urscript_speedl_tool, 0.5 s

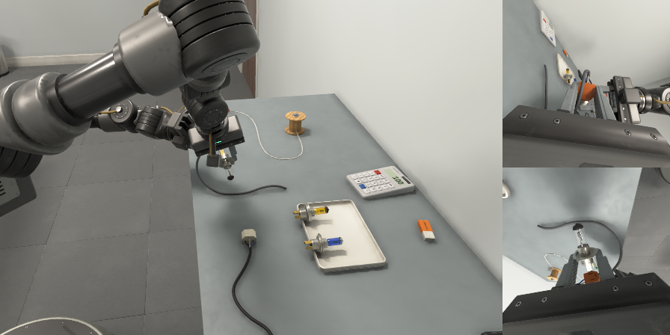R -60 507 822, 13 88 46, -95 24 -19, 33. L -79 488 877, 88 -2 -48, -29 -83 -48, 29. Camera 616, 0 54 84, 100 -1 0

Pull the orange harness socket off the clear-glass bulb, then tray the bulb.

speedl(in_tool([0.097, -0.118, -0.029, -0.11, 0.22, -0.33]), a=5) # right
rq_move(192) # right
speedl(in_tool([0.004, -0.011, 0.001, 0.29, -0.28, 0.43]), a=5) # left
rq_move(213) # left
